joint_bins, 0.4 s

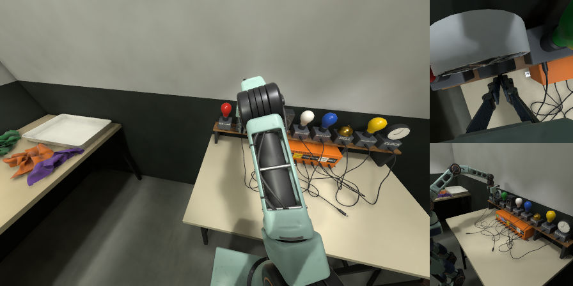R joints -23 52 -25 62 21 61 1, 700 118 981, 17 0 -99, -1 -100 0, 10. Torso joints 370. Base. Camera 1 151 1511, 72 14 -68, 19 -98 0

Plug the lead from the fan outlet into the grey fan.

131 133 128 118 128 128 129 0 128 128 128 128
